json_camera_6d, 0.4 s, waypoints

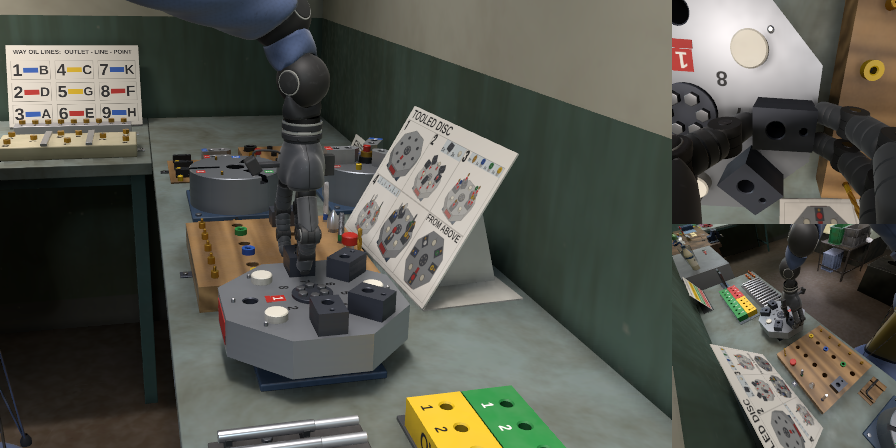R -57 42 1175, -4 94 33, -25 -33 91, 49, tips 0 -36 176, 15 35 178, -15 35 178. Camera 1356, 3 -94 -33
{"arm": {"position": [-0.057, 0.042, 1.175], "rotation": [-0.967, 0.051, -0.249, -0.252, -0.331, 0.910], "gripper": 0.049, "thumb": [0.000, -0.036, 0.176], "index": [0.015, 0.035, 0.178], "middle": [-0.015, 0.035, 0.178]}}

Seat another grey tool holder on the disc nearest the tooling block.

{"arm": {"position": [-0.057, 0.015, 1.176], "rotation": [-0.967, 0.050, -0.250, -0.252, -0.329, 0.910], "gripper": 0.054, "thumb": [0.000, -0.038, 0.176], "index": [0.015, 0.038, 0.178], "middle": [-0.015, 0.038, 0.178]}}
